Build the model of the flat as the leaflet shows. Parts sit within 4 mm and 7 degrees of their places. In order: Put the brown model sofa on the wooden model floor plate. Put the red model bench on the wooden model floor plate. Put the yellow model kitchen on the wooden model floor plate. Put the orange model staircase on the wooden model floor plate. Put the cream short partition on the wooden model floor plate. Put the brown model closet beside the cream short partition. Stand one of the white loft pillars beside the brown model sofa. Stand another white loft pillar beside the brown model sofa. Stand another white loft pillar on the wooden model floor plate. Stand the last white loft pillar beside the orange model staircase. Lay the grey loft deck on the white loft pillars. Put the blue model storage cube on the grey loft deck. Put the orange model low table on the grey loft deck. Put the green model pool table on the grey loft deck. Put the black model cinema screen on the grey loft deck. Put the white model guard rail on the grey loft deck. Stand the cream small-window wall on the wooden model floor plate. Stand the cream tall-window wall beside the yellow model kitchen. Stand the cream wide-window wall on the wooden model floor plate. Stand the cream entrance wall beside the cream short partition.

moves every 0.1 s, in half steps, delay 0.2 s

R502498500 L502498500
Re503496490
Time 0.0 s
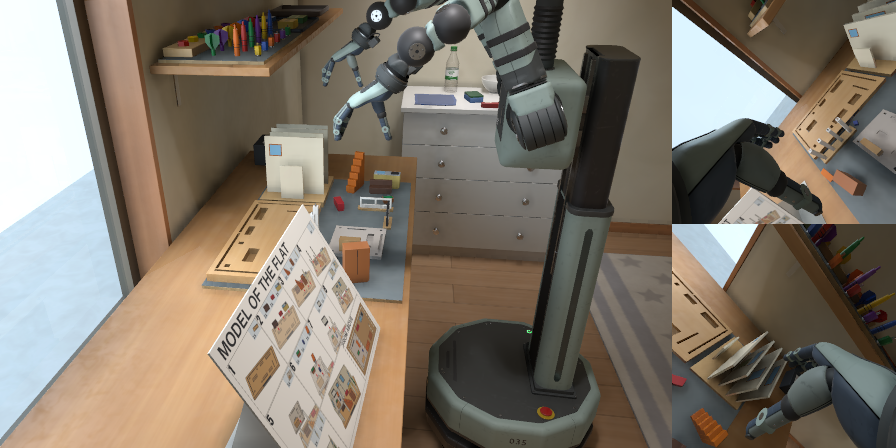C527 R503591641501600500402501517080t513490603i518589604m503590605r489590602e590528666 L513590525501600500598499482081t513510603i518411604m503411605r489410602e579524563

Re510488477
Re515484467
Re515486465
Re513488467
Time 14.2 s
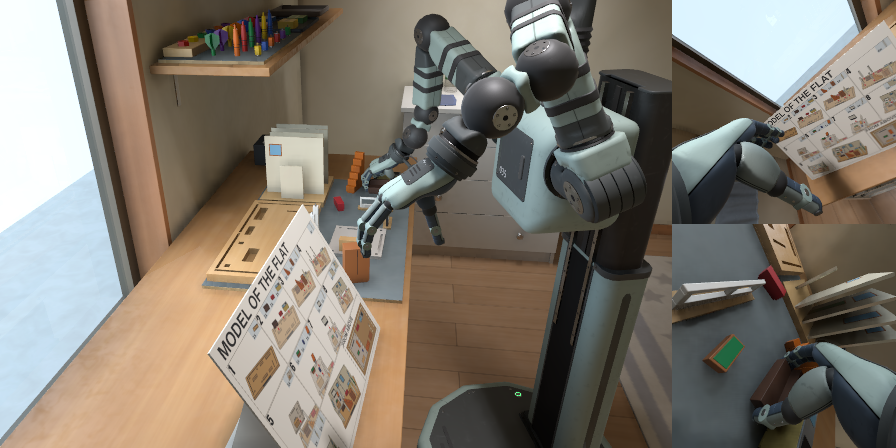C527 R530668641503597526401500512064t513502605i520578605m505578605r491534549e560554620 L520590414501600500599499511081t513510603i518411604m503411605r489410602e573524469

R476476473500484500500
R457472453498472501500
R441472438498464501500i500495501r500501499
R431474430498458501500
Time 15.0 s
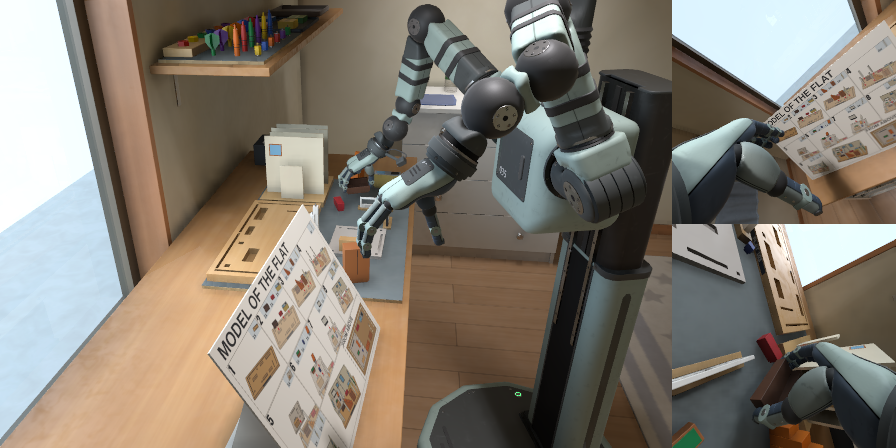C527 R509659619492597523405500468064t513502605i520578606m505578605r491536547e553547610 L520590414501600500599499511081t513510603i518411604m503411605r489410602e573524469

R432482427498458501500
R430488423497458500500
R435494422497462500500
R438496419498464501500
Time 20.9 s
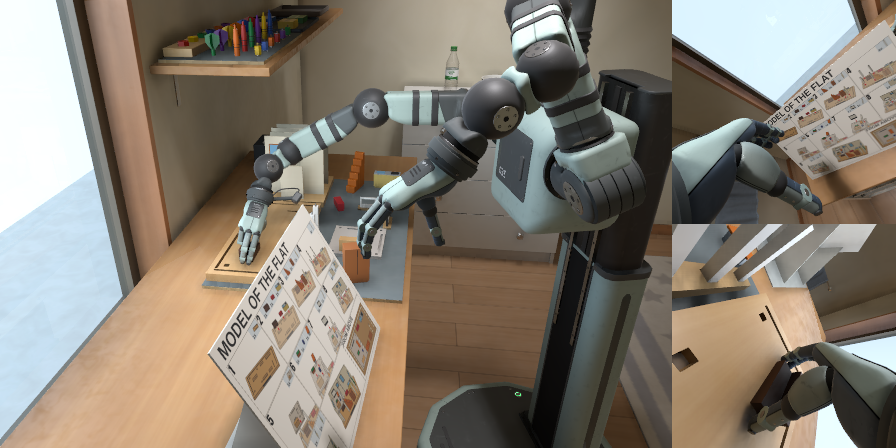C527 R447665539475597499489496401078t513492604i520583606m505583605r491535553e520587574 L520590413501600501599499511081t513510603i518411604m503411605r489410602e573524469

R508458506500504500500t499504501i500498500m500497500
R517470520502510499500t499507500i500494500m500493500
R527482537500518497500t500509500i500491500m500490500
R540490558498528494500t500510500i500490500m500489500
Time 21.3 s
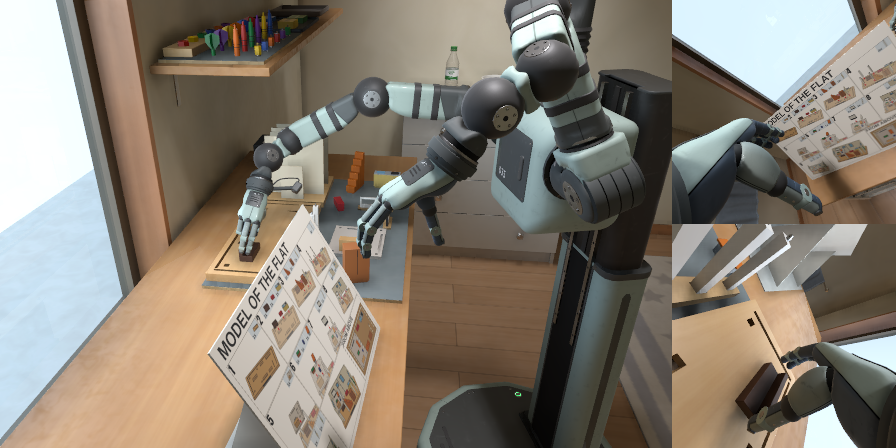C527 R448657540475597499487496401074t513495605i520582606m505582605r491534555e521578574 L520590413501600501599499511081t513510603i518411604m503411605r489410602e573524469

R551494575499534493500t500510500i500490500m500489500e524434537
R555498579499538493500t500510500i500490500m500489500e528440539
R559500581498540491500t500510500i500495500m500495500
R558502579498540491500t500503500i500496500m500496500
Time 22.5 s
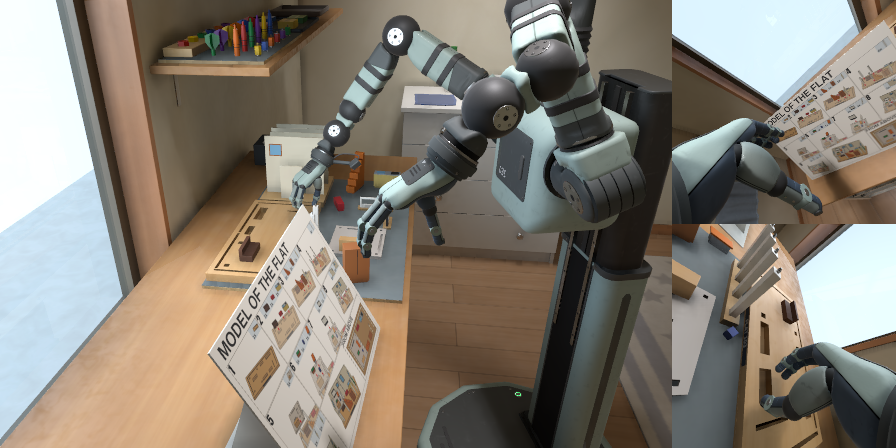C527 R482657589494600506419499441034t513516605i520563605m505563605r491534556e541551600 L520590414501600501599499511081t513510603i518411604m503411605r489410602e573524469

R555508576493534495500
R553510570495530497500
R544514557495526497500
R531516539497518497500
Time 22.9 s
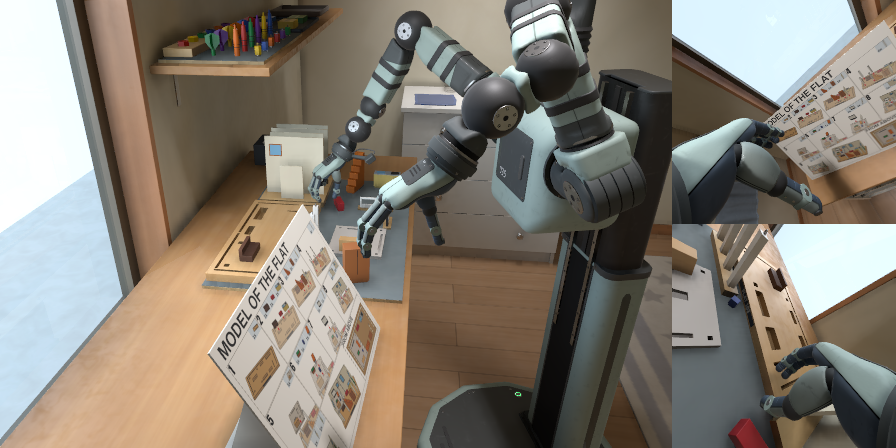C527 R494659606499600502406500465034t513516605i520563605m505563605r491534556e549551609 L520590414501600501599499511081t513510603i518411604m503411605r489410602e573524469

R518514524499510498500
hold
hold
hold
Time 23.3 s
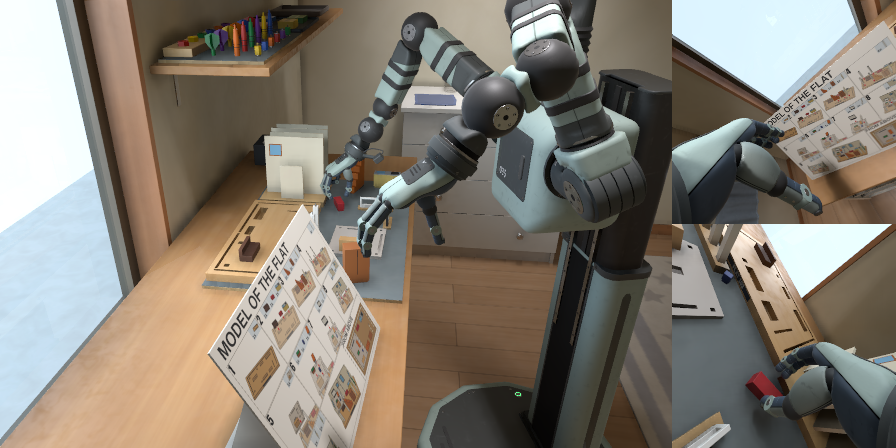C527 R500663614501600499403500476034t513516605i520563605m505563605r491534556e551553613 L520590414501600501599499511081t513510603i518411604m503411605r489410602e573524469

hold
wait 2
R500498497
hold
hold
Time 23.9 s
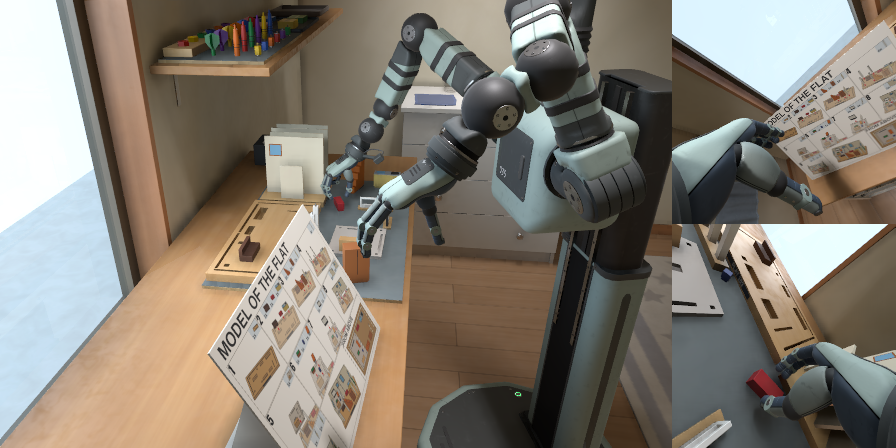C527 R499663614500600500403500476034t513516605i520563605m505563605r491534556e551553613 L520590414501600501599499511081t513510603i518411604m503411605r489410602e573524469

hold
R503508500500502500500
R504518499
R504522499500502500500
R502518499t500502500i500499500m500498500
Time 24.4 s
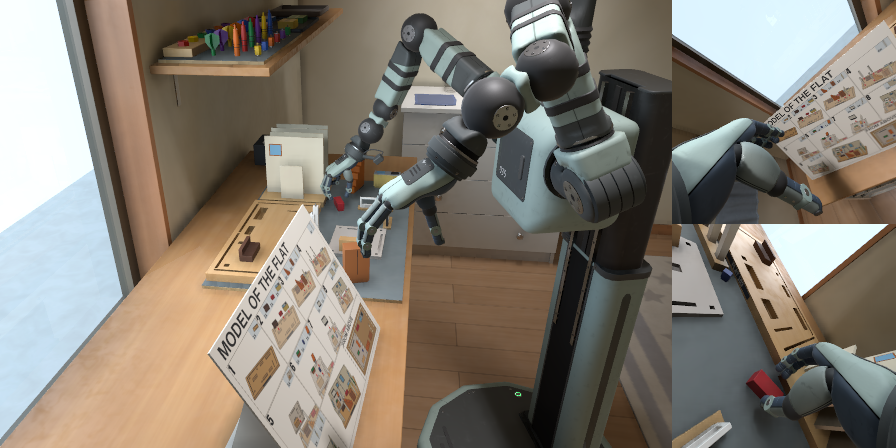C527 R499664614500600500403500477034t513516605i520563605m505563605r491534556e550554613 L520590414501600501599499511081t513510603i518411604m503411605r489410602e573524469

R502514499t500501500i500501501m500499500
R503508497t500506499i500498500m500498499r500500499
R502502499t500502500i500499500m500499500
R502500499
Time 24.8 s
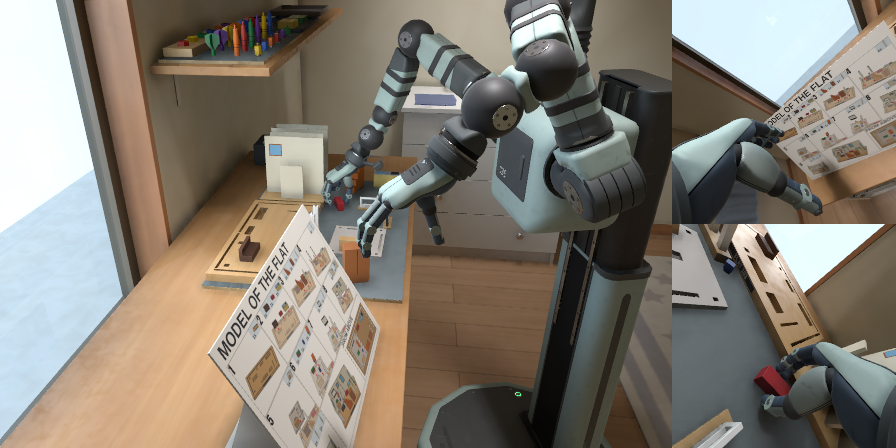C527 R499668614501600499403501477033t513517605i520563605m505562605r491534556e549557614 L520590414501600500599499511081t513510603i518411604m503411605r489410602e573524469

Rt500503500i500498500m500498500
Rt500501500i500499500m500499500r500500501
Rt500504500i500496500m500496500
Rt500504500i500496500m500496500
Rt500504500i500496500m500495500
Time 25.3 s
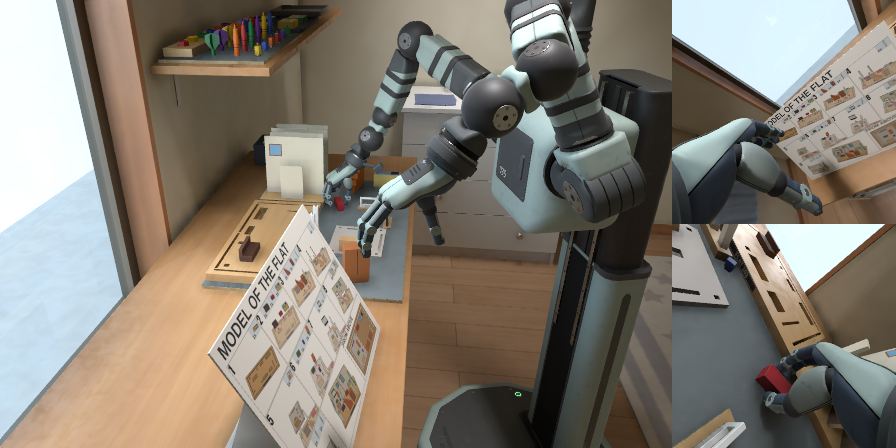C527 R499669614501600499403500477026t513521604i520560605m505559605r491534556e549557615 L520590414501600501599499511081t513510603i518411604m503411605r489410602e573524469

Rt500504500i500496500m500495500
Rt500504500i500496500m500496500
Rt500499500i500496500m500501500
Rt500502499i500499500m500499499
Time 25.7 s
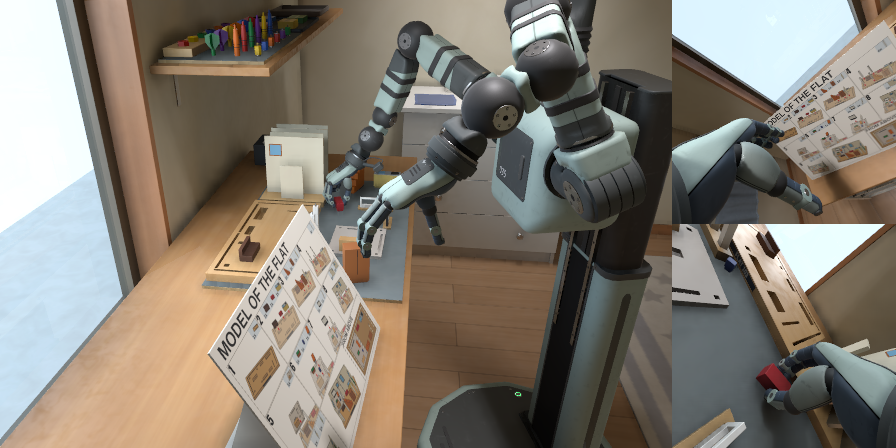C527 R499669614501600499403500477018t513525605i520555605m505554605r491534556e549557615 L520590414501600501599499511081t513510603i518411604m503411605r489410602e573524469

Rt500507498i500498499m500497499r500500498
Rt501512496i499497498m500494498
Rt501512496i499496498r500500497
Rt501511497i499495499
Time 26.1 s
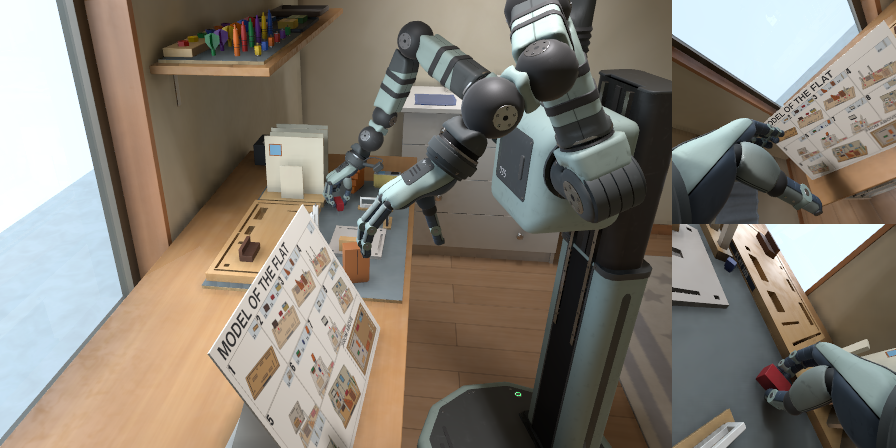C527 R499669614501600499403500477016t513526604i520555605m506554605r491534554e549557615 L520590414501600501599499511081t513510603i518411604m503411605r489410602e573524469

Rr500500498
Rr500500498
Rr500500498
hold
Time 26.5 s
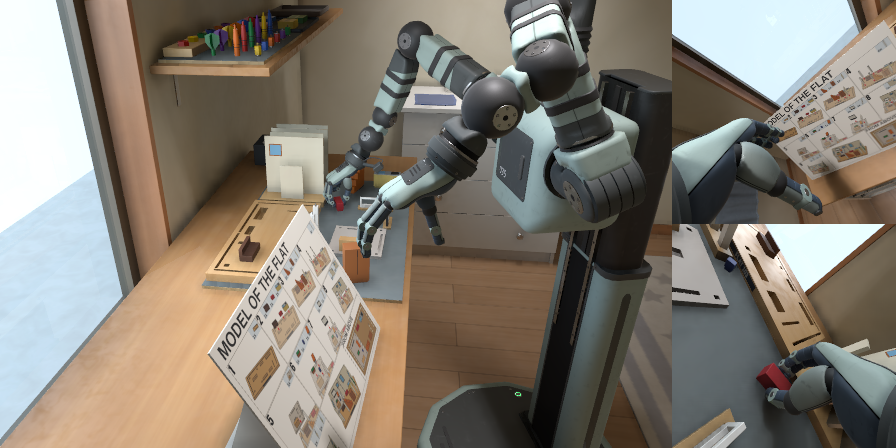C527 R499669614501600499403500477016t513526604i519555605m506554605r492534551e549557615 L520590414501600500599499511081t513510603i518411604m503411605r489410602e573524469

R502494499m499494498r500500498
R500486497
R490472488500502500500
R473462475500504500500r500501498
R451462458500508500500
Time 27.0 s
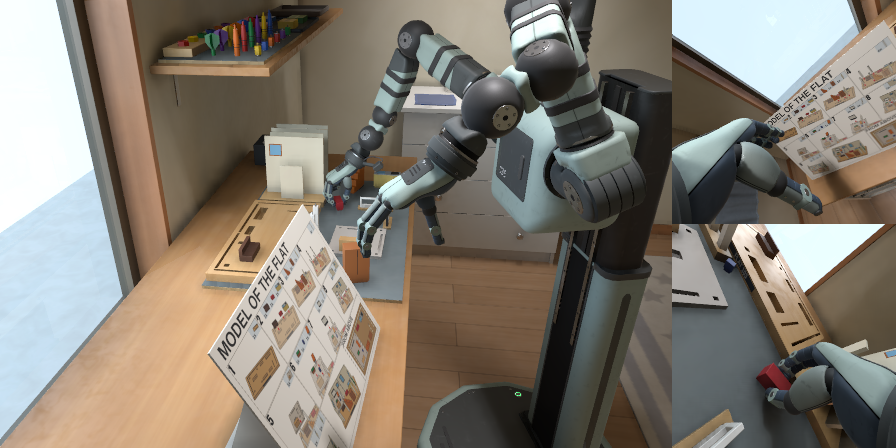C527 R499667614501600499403500477016t513526604i519555605m505554605r492534549e549555613 L520590414501600500599499511081t513510603i518411604m503411605r489410602e573524469

R433468444500510500500
R424476439500512500500
R422484438501514502500t500510497r500501499
R422490438501514502500
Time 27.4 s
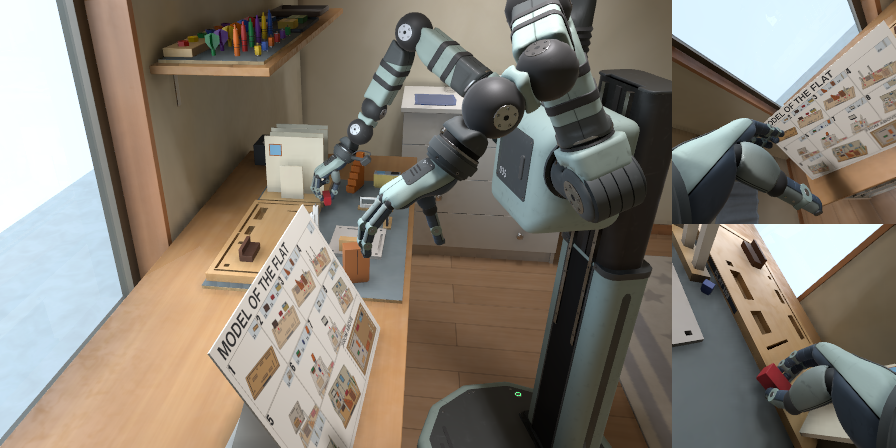C527 R487660604501600499401501483016t513526604i519555605m505554605r492535548e544551603 L520590414501600501599499511081t513510603i518411604m503411605r489410602e573524469

R419492437500514500500
R419496437500514500500
R421498436501514502500
R424500439501514502500
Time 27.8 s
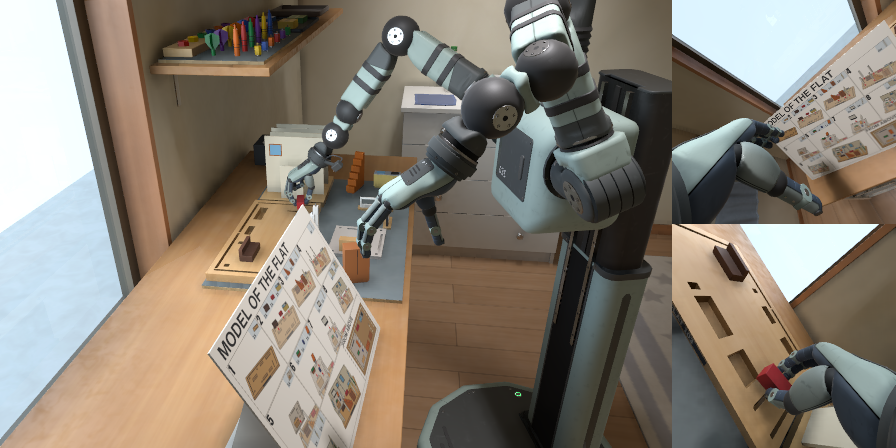C527 R469658591501600499400501494016t513526604i519555605m505554605r491536547e534554591 L520590414501600500599499511081t513510603i518411604m503411605r489410602e573524469

R424502439500514500500
R428506444501514502500
R436508450501512502500
R453510464500508500500
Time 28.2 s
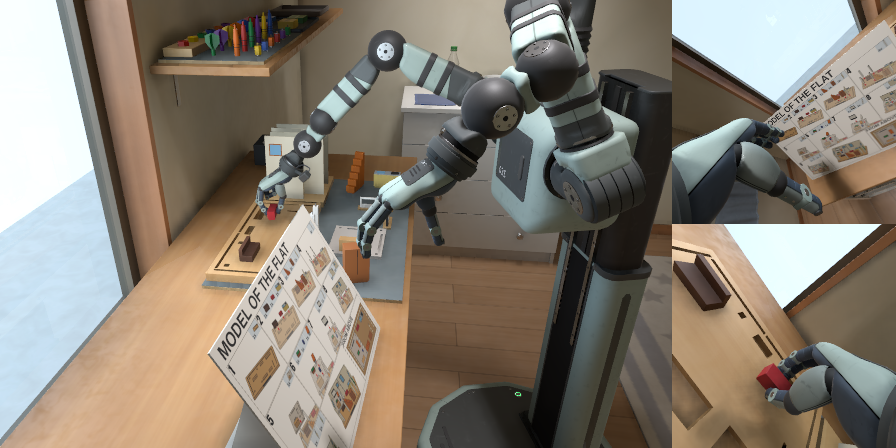C527 R452659577501600500400501505016t513526604i519555605m505554605r491536547e526562578 L520590414501600501599499511081t513510603i518411604m503411605r489410602e573524469

R471512475498506501500
R487506488
R497500497501500502500
hold
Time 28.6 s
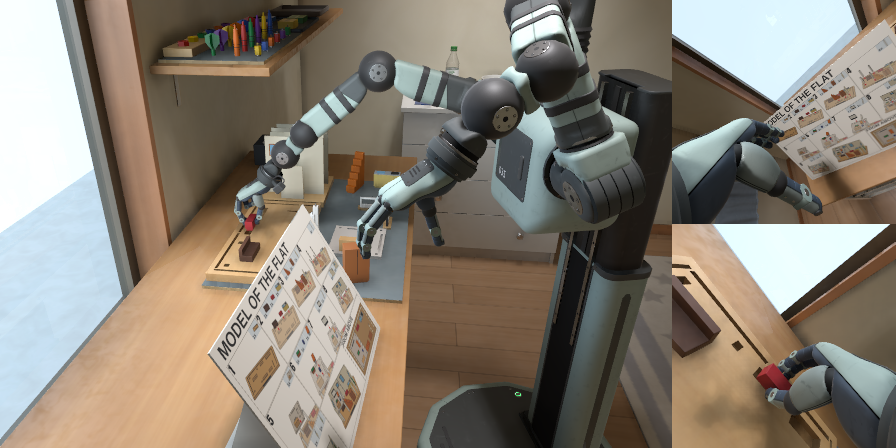C527 R443662570501600499401501511016t513526604i519555605m505554605r491536547e523569572 L520590413501600501599499511081t513510603i518411604m503411605r489410602e573524469

hold
hold
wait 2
R503498503
hold
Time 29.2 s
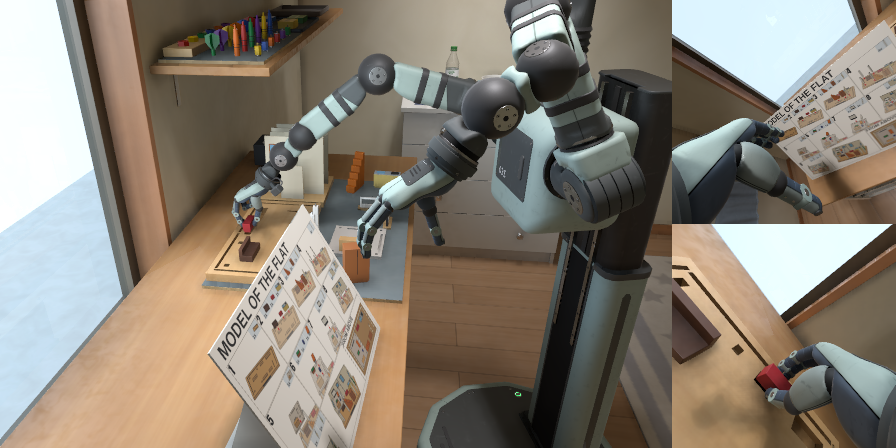C527 R442662570500600500401500510016t513526604i519555605m505554605r491536547e523569572 L520590414501600501599499511081t513510603i518411604m503411605r489410602e573524469

hold
hold
R502502499501500502500
R502506499
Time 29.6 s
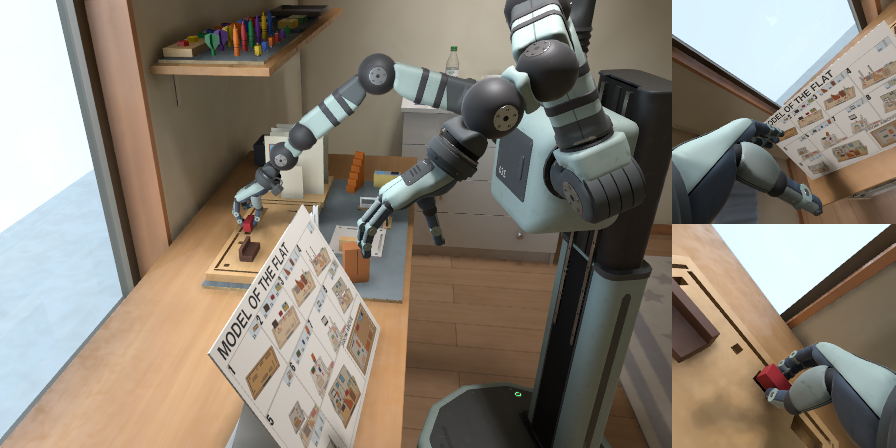C527 R442662570500600500401500510016t513526604i519555605m505554605r491536547e523569572 L520590414501600501599499511081t513510603i518411604m503411605r489410602e573524469

R502508499501500502500
R503508500
R503508500
R503508500
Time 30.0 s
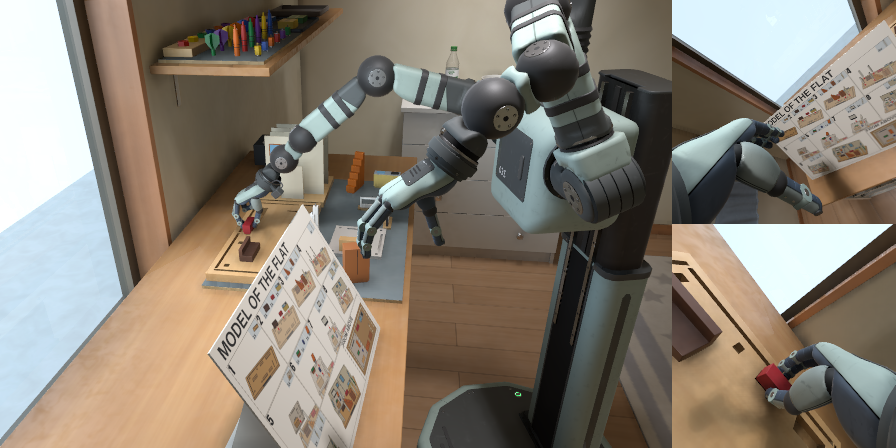C527 R442664570499600501401499510015t513526604i519555605m505554605r491536547e523570572 L520590414501600501599499511081t513510603i518411604m503411605r489410602e573524469

hold
hold
Rt500507498i500496499m500495498
Rt500502500i500499500m500498500
Rt500499500i500501500m500501500
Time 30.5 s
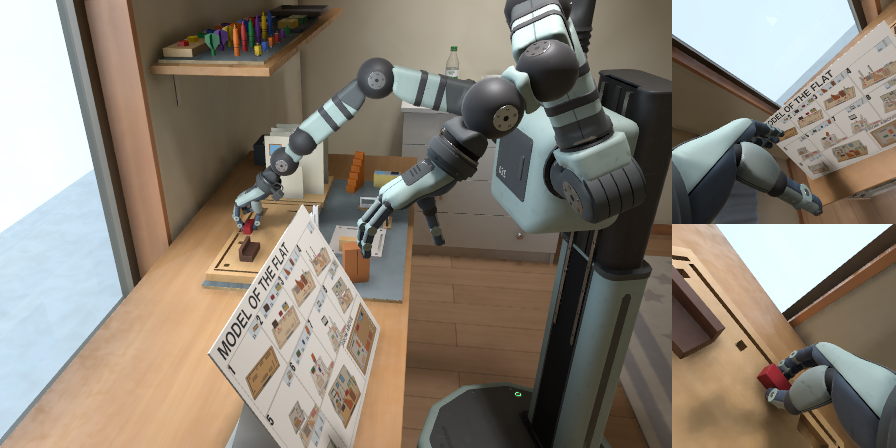C527 R442665570499600501401499510018t513524604i520556605m505555605r491536547e522571572 L520590414501600501599499511081t513510603i518411604m503411605r489410602e573524469

hold
Rt500499500i500501500m500501500
Ri500501500m500501500
Rt500497500i500503500m500503500
Rt500497500i500504500m500504500
Rt500496500i500502500m500503500r500499502
Rr500499504
Rr500499504
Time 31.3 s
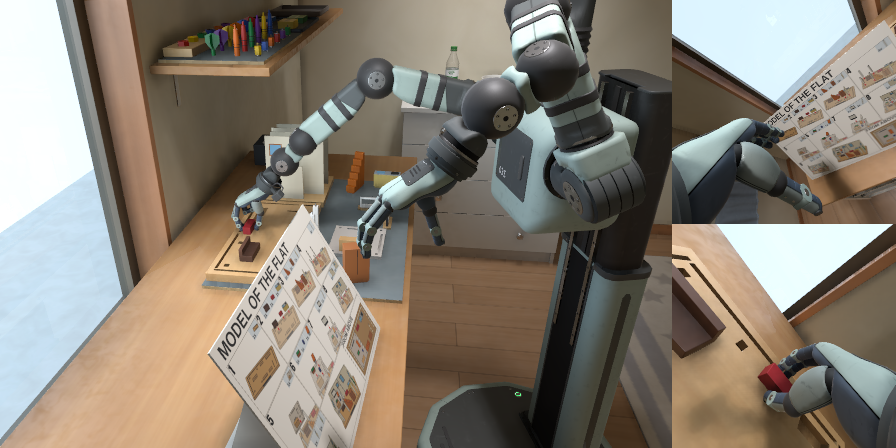C527 R442666570499600501401499510025t513521604i520560605m505559605r492536547e522571572 L520590414501600501599499511081t513510603i518411604m503411605r489410602e573524469

R500492500t500499500r500499505
R501486502r500499504
R503478500r500499504
R506476500t500498500i500502500m500501500
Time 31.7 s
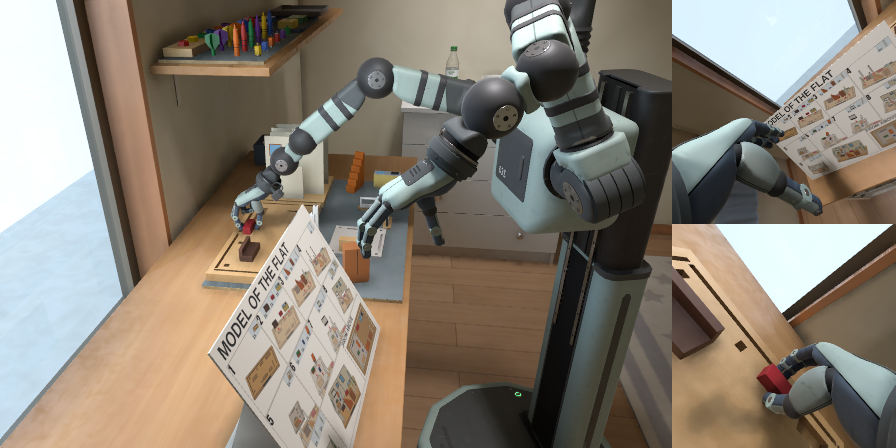C527 R442664570499600501401499510027t512520604i520559605m505560605r492534553e523570572 L520590414501600501599499511081t513510603i518411604m503411605r489410602e573524469

R517478507500506500500t500494500i500505500m500505500
R530480516500514500500t500493500i500507500m500507500
R552484526500522500500
R570486538500530500500
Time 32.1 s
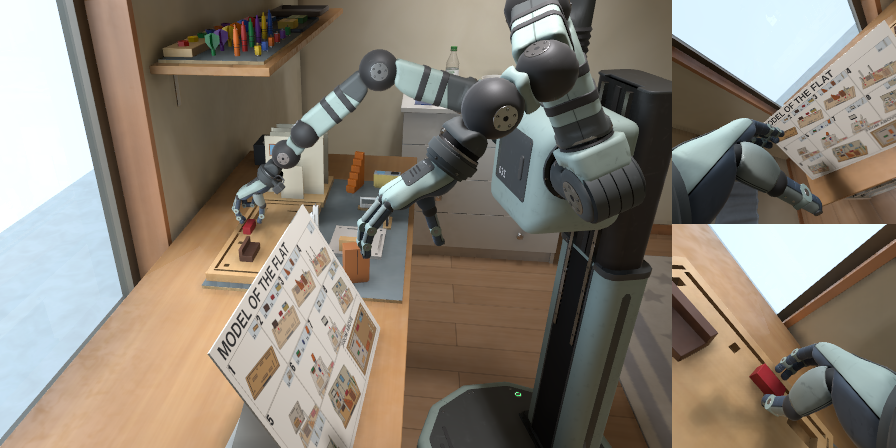C527 R445660572499600501401499515036t512515604i520564605m505564605r492534555e525565572 L520590414501600501599499511081t513510603i518411604m503411605r489410602e573524469

R583488544500538500500
R587490546500540500500
R589492548500540500500
R589494548502540499500
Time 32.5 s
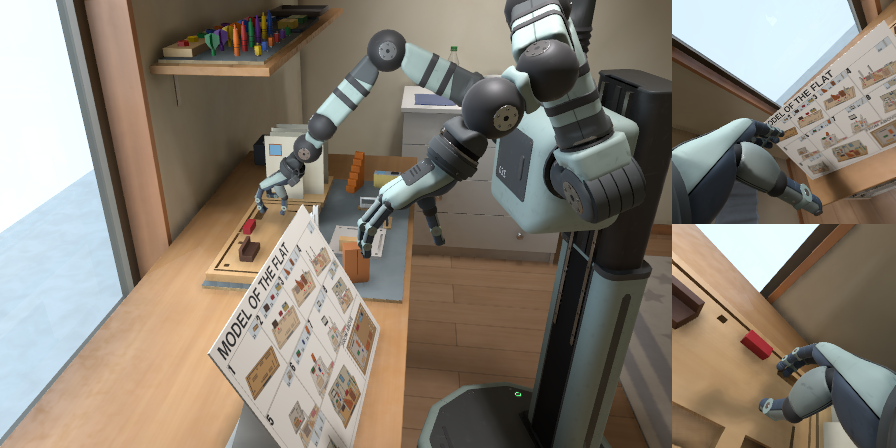C527 R462657581499600501409499540041t512513604i520567605m505567605r492534555e530554576 L520590414501600501599499511081t513510603i518411604m503411605r489410602e573524469

R589496548502538499500
R589496548499538498500e518480521
R585496546499538498500e517484522
R582498543500536500500
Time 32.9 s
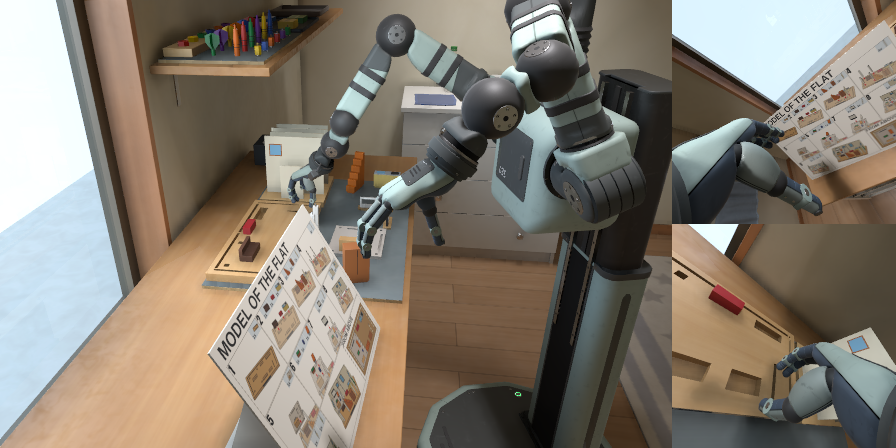C527 R480656592500600501424499565041t512513604i520567605m505567605r492534555e535548579 L520590413501600501599499511081t513510603i518411604m503411605r489410602e573524469

R566498533502530499500
R547498523502522499500
R526498512
hold
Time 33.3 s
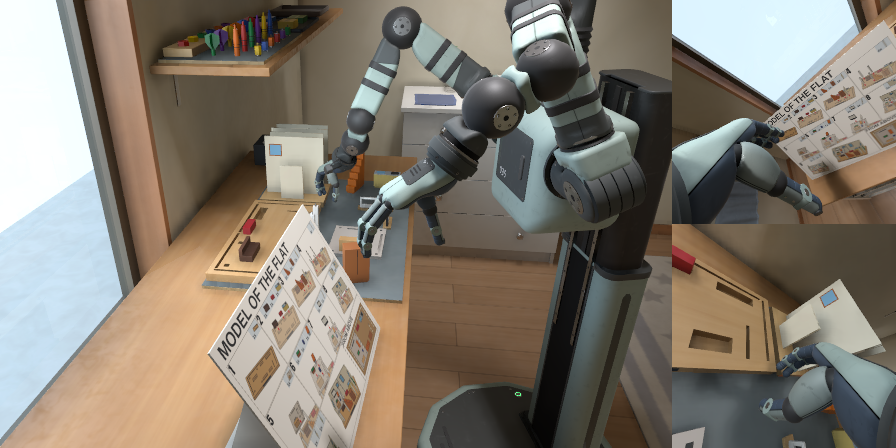C527 R494656599500600502440499580041t512513604i520567605m505567605r492534555e537545582 L520590414501600501599499511081t513510603i518411604m503411605r489410602e573524469

R503498500500500500500
hold
B500500499
B500500490
B499499474
R501500501 B498499456
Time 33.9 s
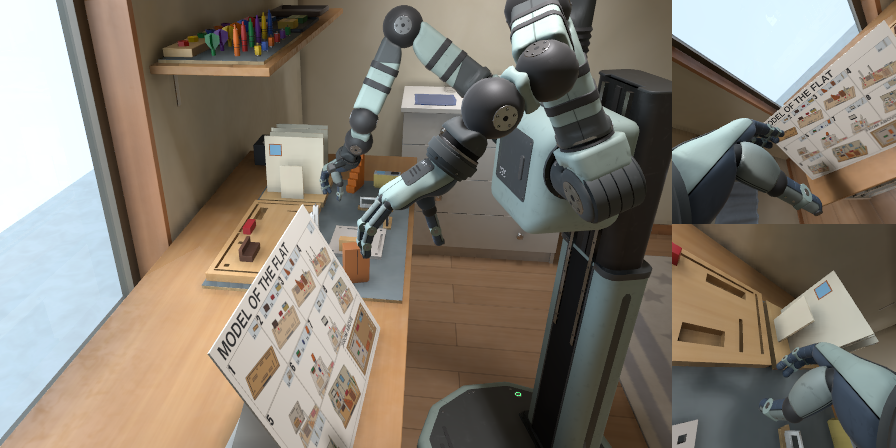C527 R496656600500600502442499581041t512513604i520567605m505567605r492534555e538545583 L520590414501600501599499511081t513510603i518411604m503411605r489410602e573524469

B498499445
B498498439
B498498442
B498499452
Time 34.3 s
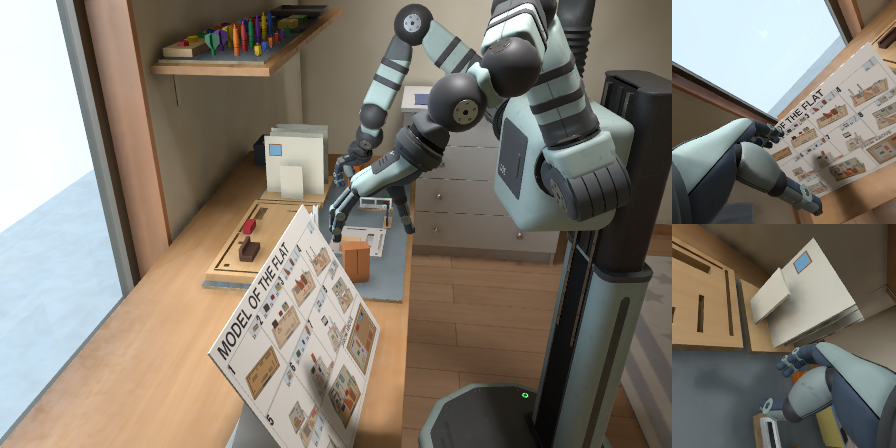C527 R509656617500600502453499588041t512513604i520567605m505567605r492534555e550545595 L507590429501600501600499497081t513510603i518411604m503411605r489410602e567524477

B499500466
B500500486
hold
hold
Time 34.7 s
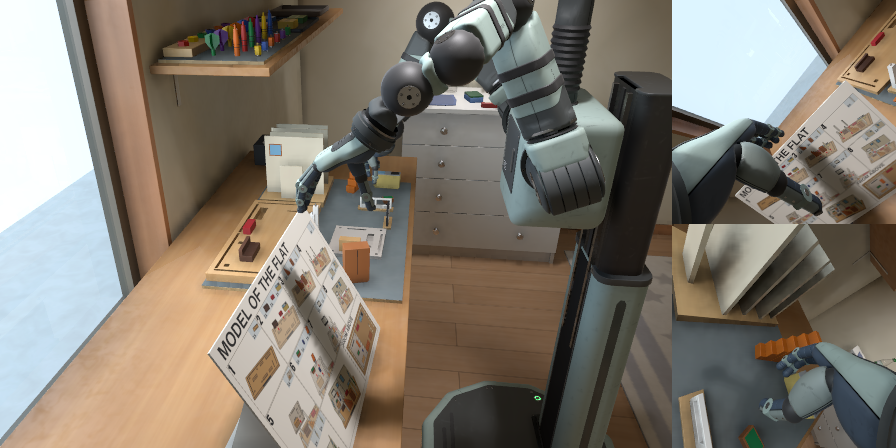C527 R524656631500600501465499594041t512513604i520567605m505567605r492534555e560545602 L498590445501600500599499484081t513510603i518411604m503411605r489410602e564524483

hold
hold
hold
R510498514501512496500
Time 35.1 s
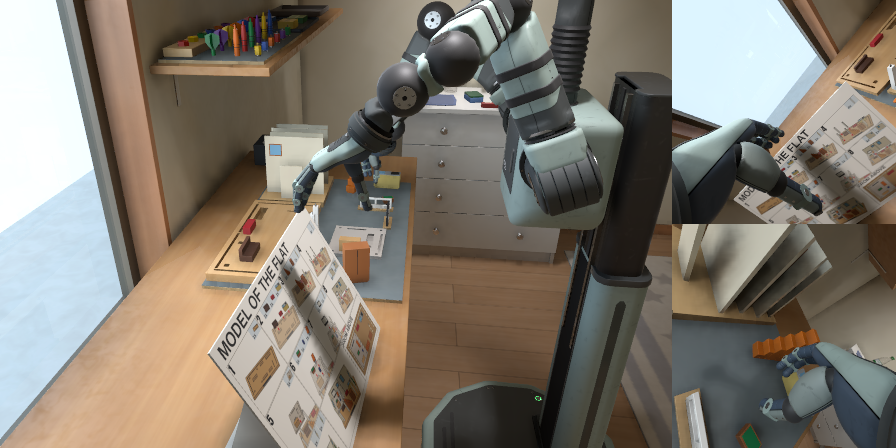C527 R524656630501600502465499594041t512513604i520567605m505567605r492534555e559545602 L498590444501600500599499484081t513510603i518411604m503411605r489410602e564524483

R519496529502524489500
R530496549504538483500
R537494563503550478500
R539496567501552477500
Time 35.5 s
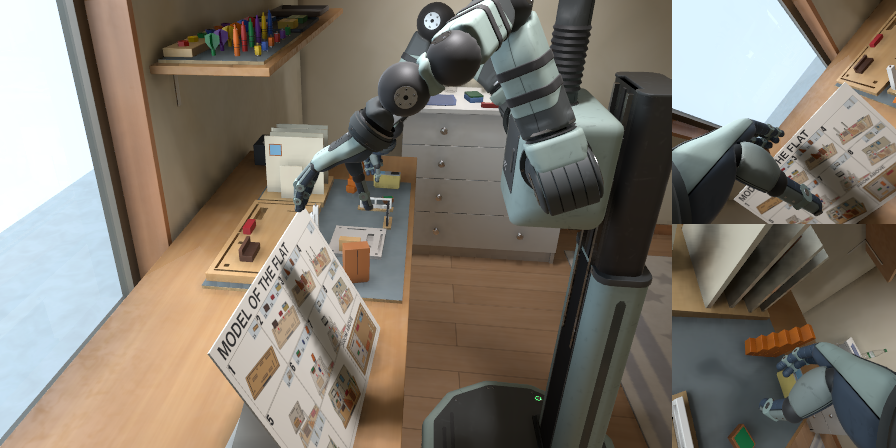C527 R526656635506600502476499597041t512513604i520567605m505567605r492534555e558547602 L498590444501600500599499484081t513510603i518411604m503411605r489410602e564524483

R538502562499546480500
R531508547498536484500
R521512531498524489500
R510508514499512494500
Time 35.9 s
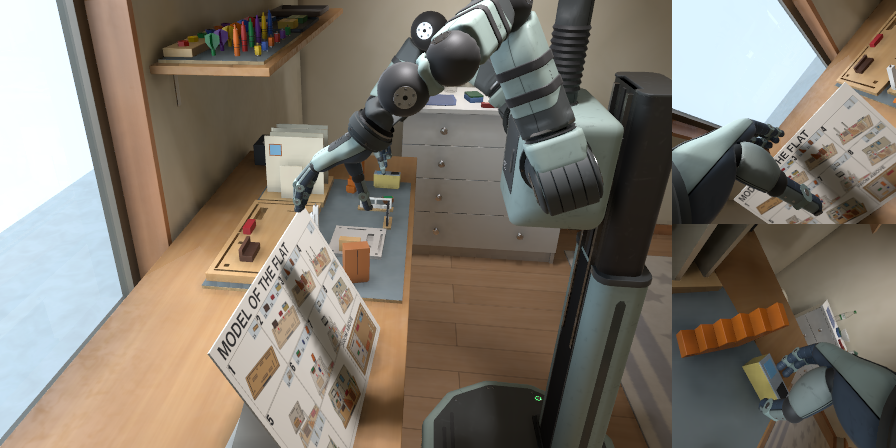C527 R535656648522598497513500599041t512513604i520567605m505567605r492534555e555553605 L498590444501600500599499484081t513510603i518411604m503411605r489410602e564524483

hold
hold
hold
hold
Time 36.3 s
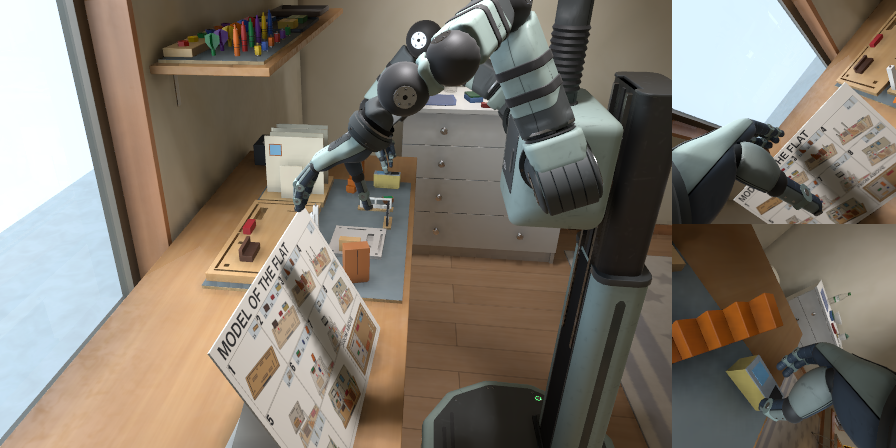C527 R537657651525597494521500598041t512513604i520567605m505567605r492534555e554556605 L498590444501600500599499484081t513510603i518411604m503411605r489410602e564524483

hold
R499500497
hold
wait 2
R504508501
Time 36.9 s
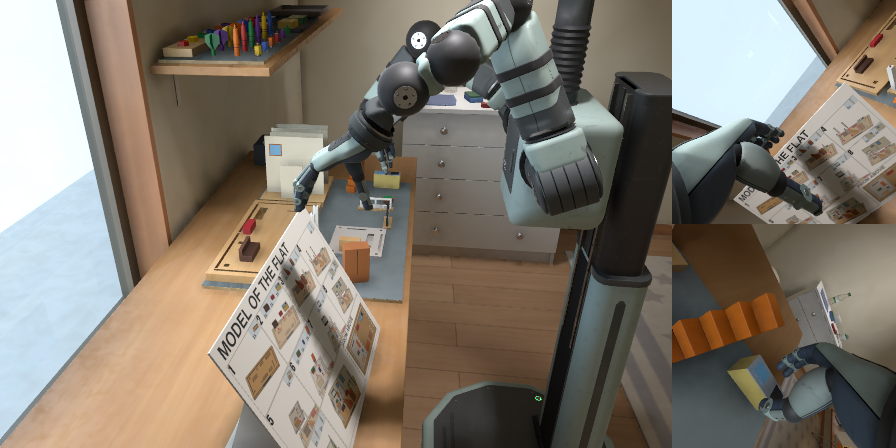C527 R536657651525597495520500598041t512513604i520567605m505567605r492534555e554556605 L498590444501600500599499484081t513510603i518411604m503411605r489410602e564524483

R504520501
R502524501
R502522501t500502500i500498500m500498500
R501516498t500503500i500499500m500499500
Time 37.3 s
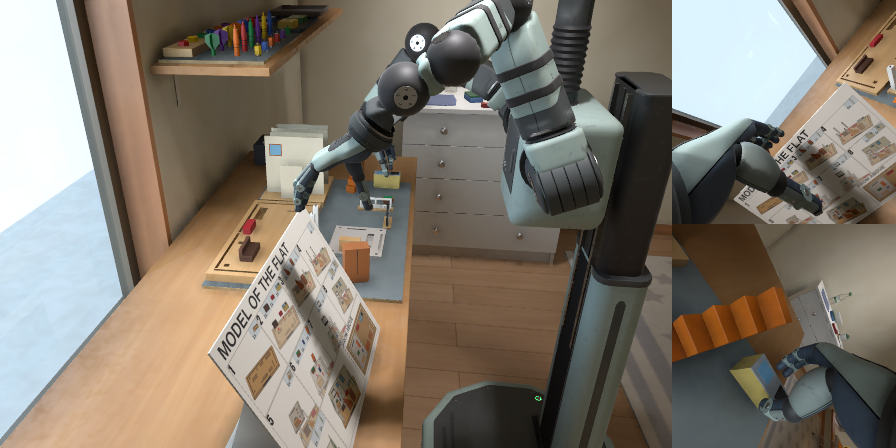C527 R537661651525597495520500598041t512513604i520567605m505567605r492534555e553558606 L498590444501600500599499484081t513510603i518411604m503411605r489410602e564524483

R502510497t501507499i500497499m500497499r500500499
Rt501500500i500499500m500499500r500501500
R503500499t500503500i500498500m500497500r500500499
Rt500500501i500499500m500499500r500500501
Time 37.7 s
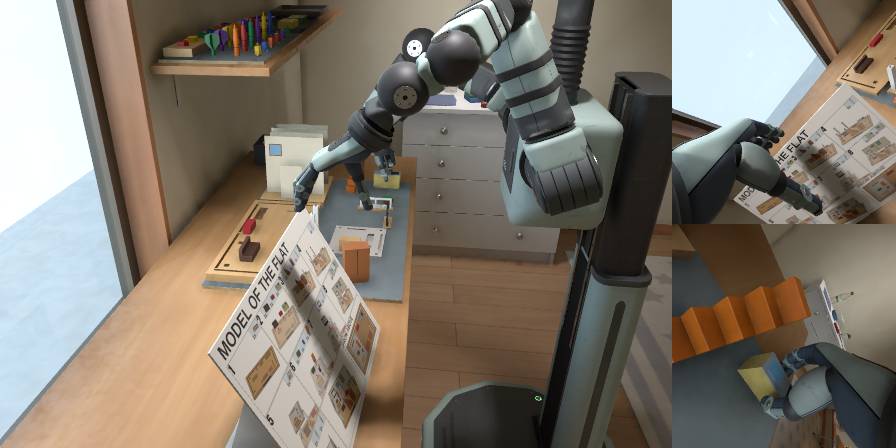C527 R537664651525597495520500598035t513516604i520564605m505564605r492534555e552561606 L498590444501600500599499484081t513510603i518411604m503411605r489410602e564524483

Rt500504500i500496500m500496500
Rt500504500i500496500m500495500
Rt500504500i500496500
Rt499504500i500496500m500495500
Rt499499500i500496500m501500500
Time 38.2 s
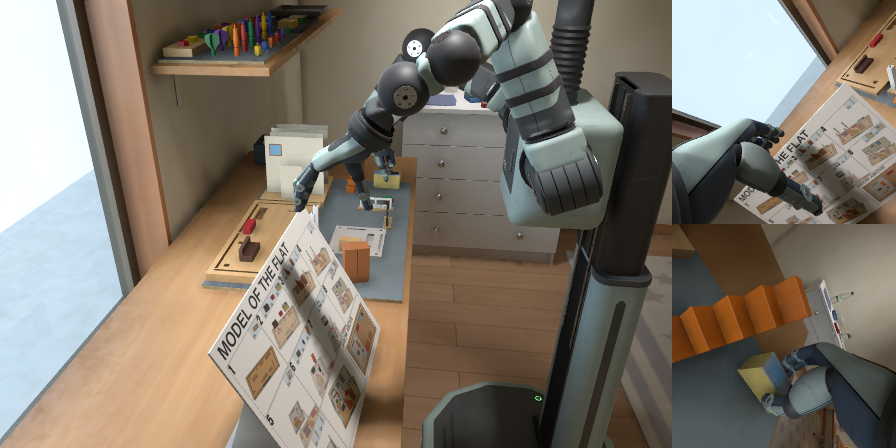C527 R537664651525597495520500598027t513520604i520560605m505560605r492534556e552561606 L498590444501600500599499484081t513510603i518411604m503411605r489410602e564524483

Rt500501500i500501500m500499500
Rt501506499i500499500m500498499r500500499
Rt501511497i500498499m500495498r500500497
Rt501512497i500495499m500494498
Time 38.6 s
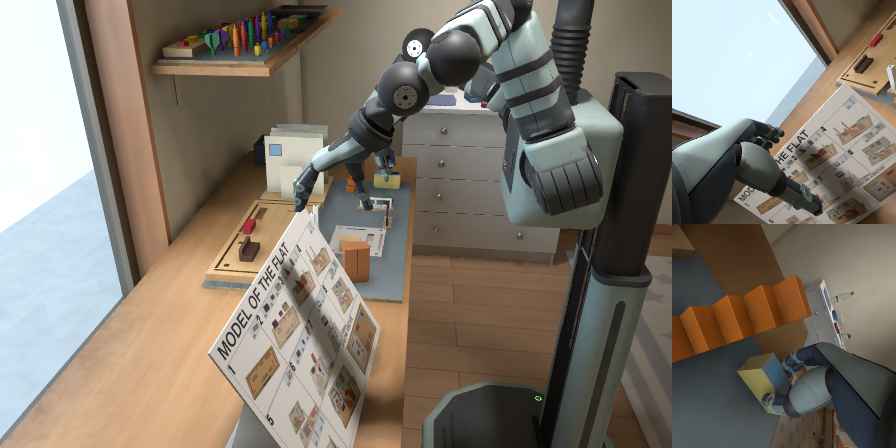C527 R537664651525597495520500598026t513519605i520559605m505559605r492534556e552561606 L498590444501600500599499484081t513510603i518411604m503411605r489410602e564524483

hold
Ri499494499r500500498
Rr500500498
Rr500500498
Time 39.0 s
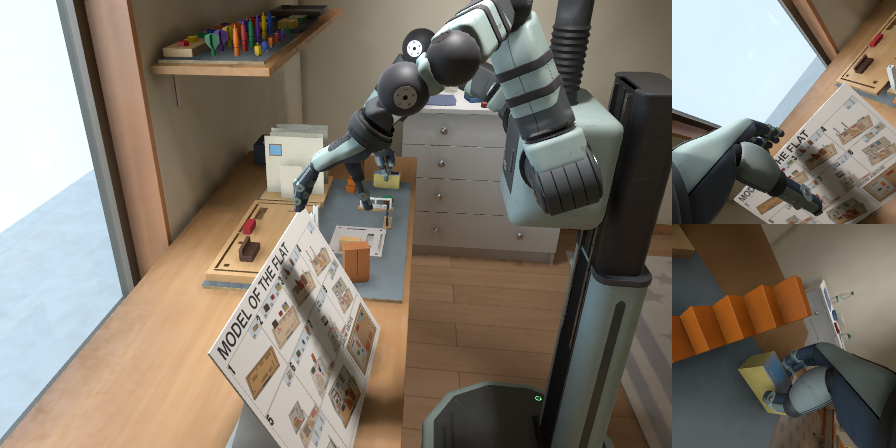C527 R537664651525597495520500598024t513522604i520558605m505558605r492534551e552561606 L498590444501600500599499484081t513510603i518411604m503411605r489410602e564524483

hold
Rr500500498
R501492498
R501488496500498500500
R494480484500490500500r500501498
R482474469500480500500
R465472445500466500500
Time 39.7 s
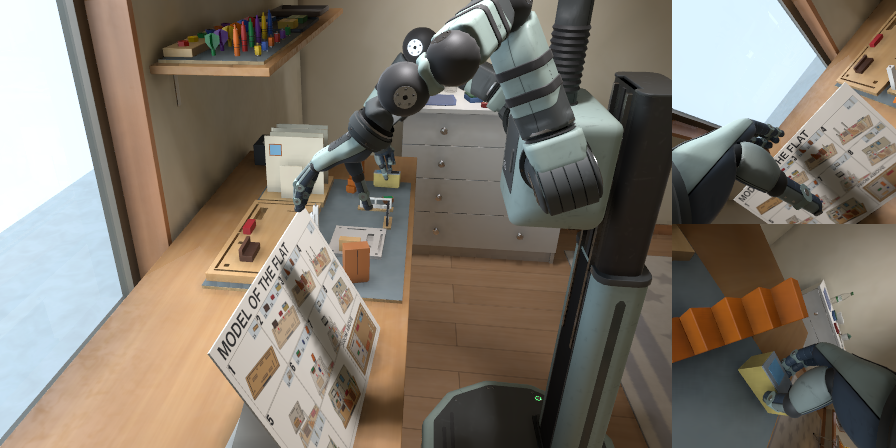C527 R536663651526597495519500598024t513522604i520558605m505558605r492534549e552558605 L498590444501600500599499484081t513510603i518411604m503411605r489410602e564524483

R448474427502454501500
R435478421502448501500r500501499
R429484426500448500500
R421486431500448500500
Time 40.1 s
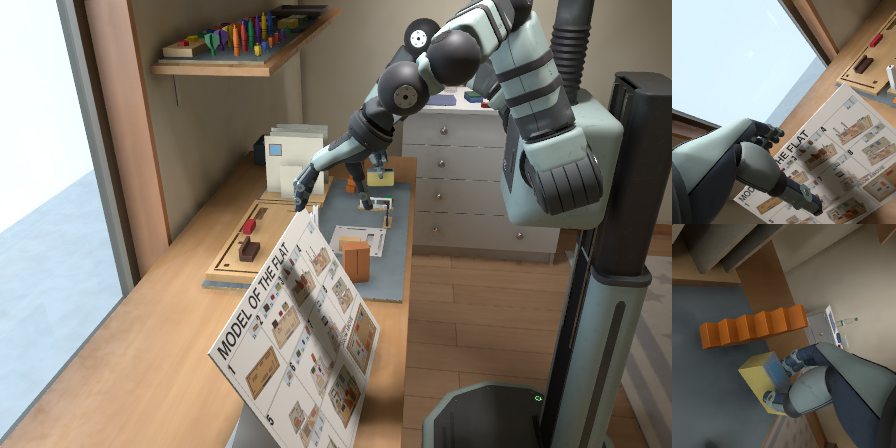C527 R527657638525597503491500600024t513522604i520558605m505558605r492535548e551552595 L498590444501600500599499484081t513510603i518411604m503411605r489410602e564524483

R416488434500450500500
R417492440500452500500
R414494442499452502500
R410494447499456502500
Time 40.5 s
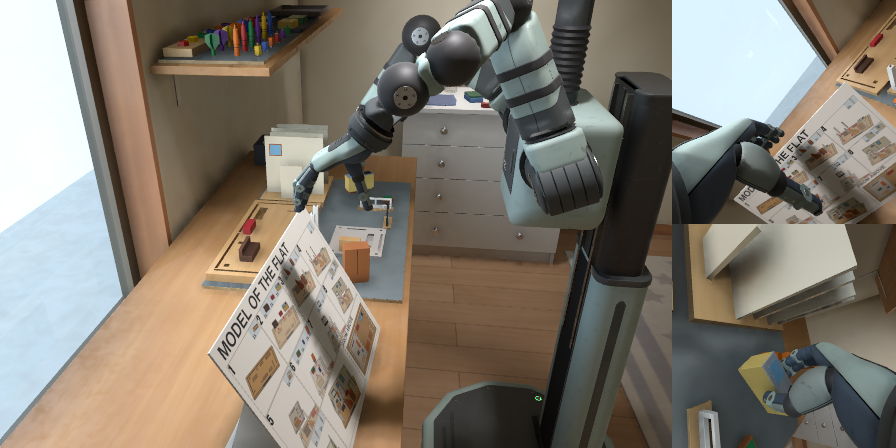C527 R509655624523597512454500589024t513522604i520558605m505558605r492536547e548551585 L498590444501600500599499484081t513510603i518411604m503411605r489410602e564524483

R406494449499456502500
R409496453500458500500
R407496455502458501500
R406498457501458503500
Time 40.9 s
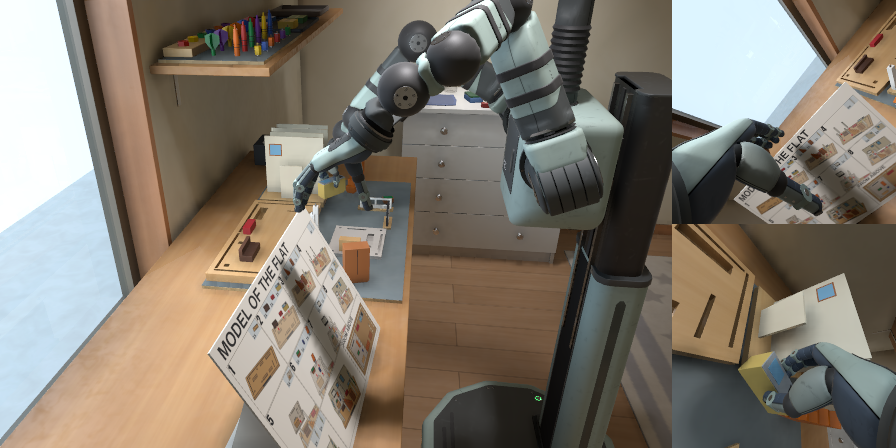C527 R489654612518597518427500568024t513522604i520558605m505558605r492536547e545555579 L498590444501600500599499484081t513510603i518411604m503411605r489410602e564524483

R408500458499460502500
R405500458499460502500
R406502461499460502500
R412504466500464500500
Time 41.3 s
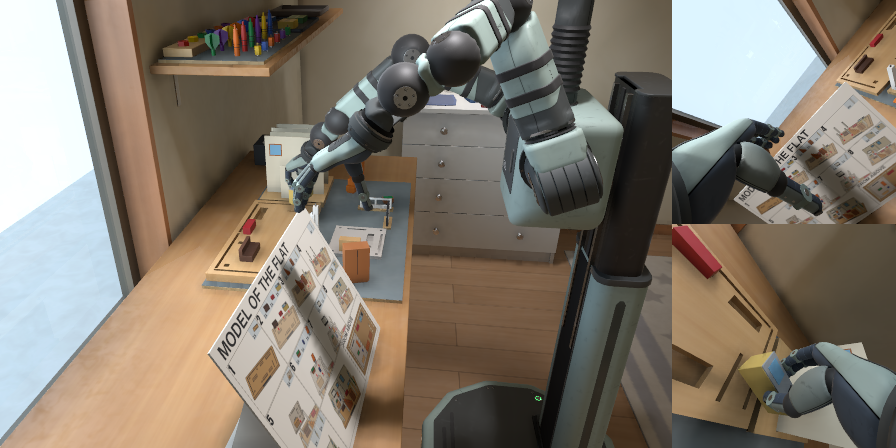C527 R468654603511597523410500543024t513522604i520558605m505558605r492536547e540564576 L498590444501600500599499484081t513510603i518411604m503411605r489410602e564524483

R423506471500470500500
R443508477499476502500
R464508486501484503500
R483504493501492503500
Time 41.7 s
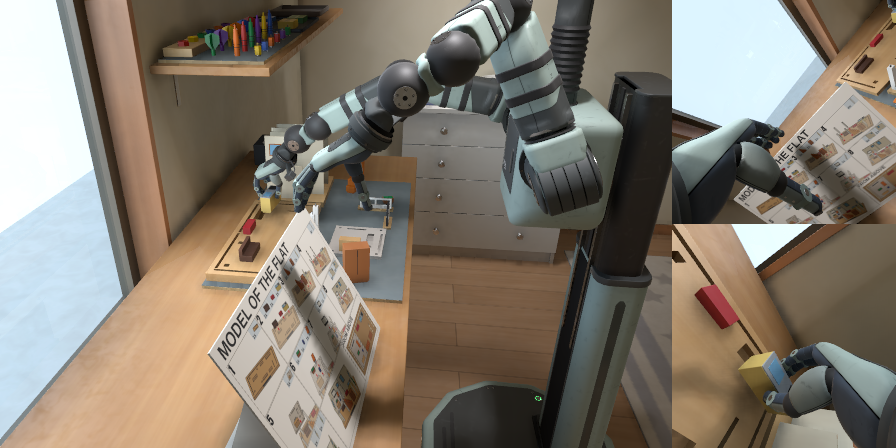C527 R450656595506597525402501519024t513522604i520558605m505558605r492536547e536579575 L498590444501600500599499484081t513510603i518411604m503411605r489410602e564524483

hold
hold
hold
hold
